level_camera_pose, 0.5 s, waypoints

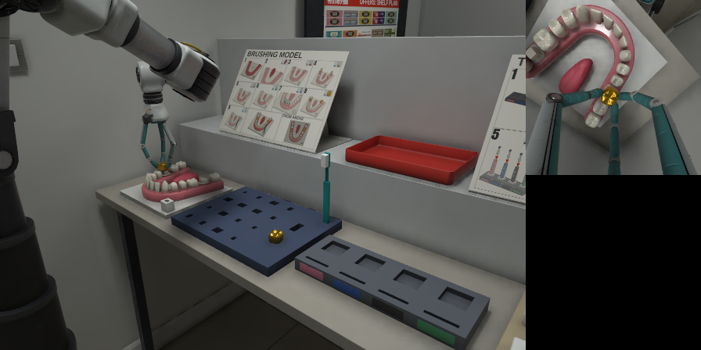R -349 408 1208, 0 100 0, -85 0 53, 24, tips 0 -28 200, 11 9 202, -10 9 202. Base. Camera 466, -1 36 93, 100 3 0
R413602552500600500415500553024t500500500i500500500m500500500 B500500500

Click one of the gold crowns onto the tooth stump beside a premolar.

R413603552500600500415500553009t500511497i495493498m505494498
